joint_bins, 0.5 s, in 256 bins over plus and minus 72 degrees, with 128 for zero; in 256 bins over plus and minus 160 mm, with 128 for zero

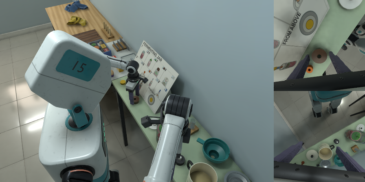R joints 138 39 -99 95 -50 108 -98, 375 -185 358, 0 0 -100, 38 92 0, 128. L joints 84 91 -91 119 86 -83 -6, 334 432 26, -1 0 -100, -56 -83 0, 74. Torso joints 360. Base. Camera 224 -529 1035, 9 71 -70, 98 -17 -4

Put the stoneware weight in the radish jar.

128 128 128 128 128 128 128 255 131 127 132 129 131 122 130 94 128 128 128 128
